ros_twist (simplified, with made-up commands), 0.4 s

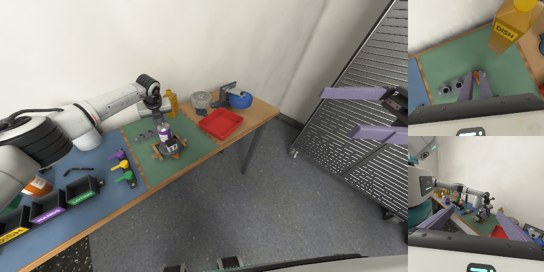R 353 -320 317, 30 95 -7, 95 -30 0, 128. L 694 150 29, 33 9 -94, 27 -96 0, 16. Camera 150 -9 479, 70 -8 -71, -12 -99 0

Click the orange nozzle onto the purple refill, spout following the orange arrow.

right_twist: {linear: {x: 0.000, y: 0.000, z: 0.000}, angular: {x: 0.00, y: 0.00, z: 0.00}}
right_gripper: {position: 0.128}
left_twist: {linear: {x: -0.003, y: 0.000, z: 0.041}, angular: {x: 0.00, y: 0.00, z: 0.00}}
left_gripper: {position: 0.000}
